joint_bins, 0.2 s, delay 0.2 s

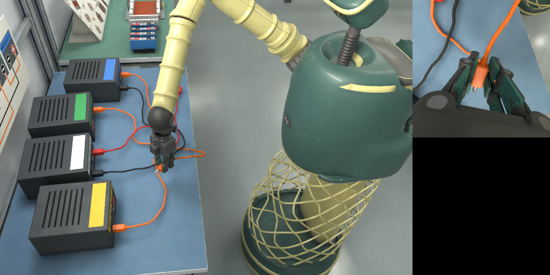R joints 130 8 40 105 -49 -48 27, 679 45 956, 0 0 -100, -57 82 1, 20. Torso joints 629. Camera 712 899 1978, -15 -68 -72, -98 19 2

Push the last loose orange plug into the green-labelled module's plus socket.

127 137 120 122 131 126 125 1 128
